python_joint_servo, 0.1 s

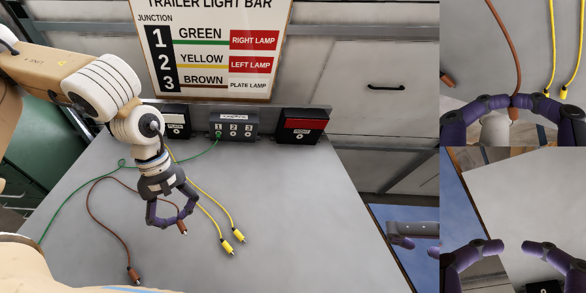R joints 131 37 -86 143 -83 31 109, 283 -222 181, 17 0 -99, 0 100 0, 20, tips 0 -18 130, 0 18 130. L joints 108 45 -98 140 -64 20 -28, 224 174 74, -23 -30 -93, 79 -61 0, 1, tips 0 7 130, 0 -10 130. Torso joints 408. Base. Head 21 45. Camera 106 29 479, 66 25 -71, 36 -93 0
right.servo_j([2.290, 0.641, -1.495, 2.502, -1.456, 0.533, 1.906])
right.gripper.move(0.020)
right.move_thumb(0.000, -0.018, 0.130)
right.move_index(0.000, 0.018, 0.130)
left.servo_j([1.885, 0.787, -1.708, 2.438, -1.121, 0.352, -0.490])
left.gripper.move(0.001)
left.move_thumb(0.000, 0.007, 0.130)
left.move_index(0.000, -0.010, 0.130)
torso.move(0.408)
base.move(0.000, 0.000, 0.000)
head.move(0.363, 0.788)

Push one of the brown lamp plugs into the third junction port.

left.servo_j([1.876, 0.776, -1.699, 2.377, -1.120, 0.324, -0.346])
left.gripper.move(0.000)
left.move_thumb(0.000, 0.000, 0.125)
left.move_index(0.000, 0.002, 0.124)
